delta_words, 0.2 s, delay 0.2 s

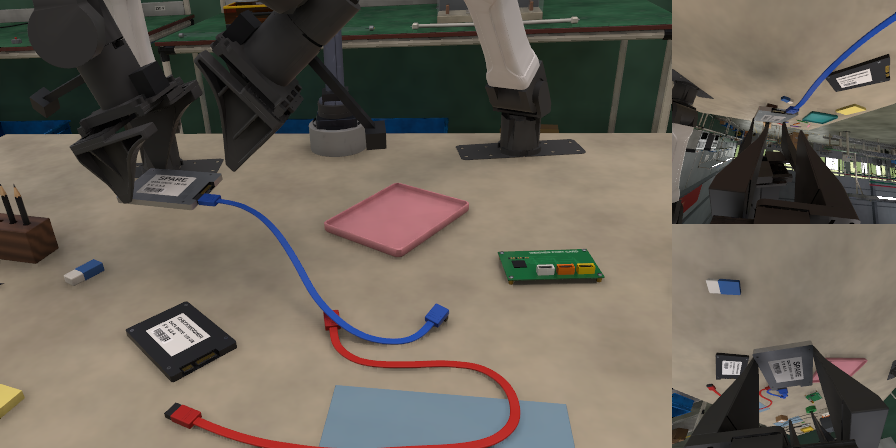R -244 254 644, 32 95 1, 30 -11 95, 69. L -115 217 602, -74 67 9, -14 -2 -99, 38. Camera 362, -3 45 89, 100 7 0

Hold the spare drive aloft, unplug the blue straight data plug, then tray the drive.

R left 2 down 3 near 1 ccw 6 tipright 1 close 10 L left 9 down 2 near 2 tipnear 2 cw 2 tipleft 1 open 1
